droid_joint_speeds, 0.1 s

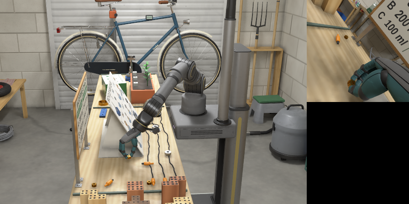R joints -69 52 -14 64 -24 42 62, 413 493 45, 0 -1 -100, 97 25 0, 6, tips 13 29 104, 20 50 106, 5 45 104. Torso joints 521. Base. Camera 414 1836 766, -7 -94 -34, -100 7 0

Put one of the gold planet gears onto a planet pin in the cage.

[0.08, -0.23, 0.10, -0.40, 0.10, 0.56, -0.33, 1.00, 0.000, 0.000, 0.000, 0.000, 0.000, 0.000, 0.000, 0.000, 0.000, 0.000, 0.000, 0.000, 0.00]
